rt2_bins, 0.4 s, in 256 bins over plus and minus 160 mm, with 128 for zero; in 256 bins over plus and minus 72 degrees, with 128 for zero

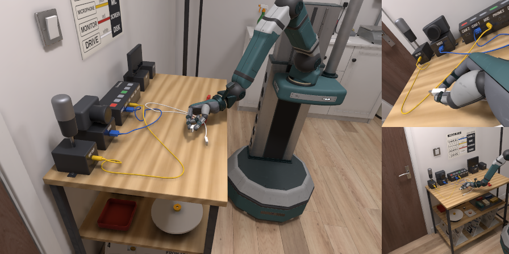R 537 -475 59, 93 -14 -33, -18 -98 -10, 0, tips 15 37 125, 16 58 126, 7 44 65. Base. Camera 1243 -419 525, -83 -7 -55, -12 99 5

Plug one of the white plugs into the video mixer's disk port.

0 123 125 141 151 125 118 255 129 132 126 129 125 126 128 128 126 128 128 128
